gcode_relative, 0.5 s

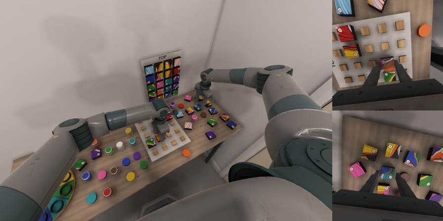R 638 -520 865, 0 0 -100, -99 -15 0, 60. L 498 -148 877, 0 4 -100, -100 -10 0, 49. Base. Camera 128 -34 1585, 59 -25 -77, -39 -92 0

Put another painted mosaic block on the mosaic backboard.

T1 G91 G1 X-1.1 Y0.6 Z-23.9 A-0.1 B-0.4 C0.0 S60.2
T2 G91 G1 X0.1 Y-0.3 Z-23.8 A-0.6 B-0.2 C0.0 S39.2
